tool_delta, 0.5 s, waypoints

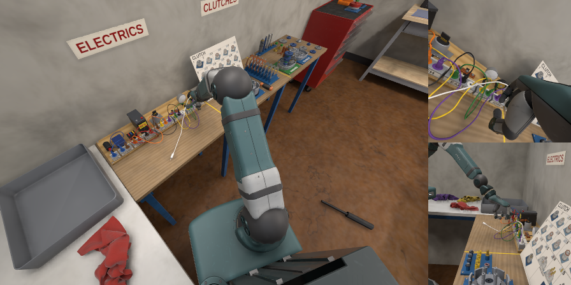R -100 662 746, 2 99 15, -40 -13 91, 7, tips 17 31 106, 18 63 107, 7 44 73. Base. Camera 1629, 0 81 59, 100 0 0

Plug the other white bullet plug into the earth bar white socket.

R655363475501490451501t500500500i500500500m500500499 B500500500
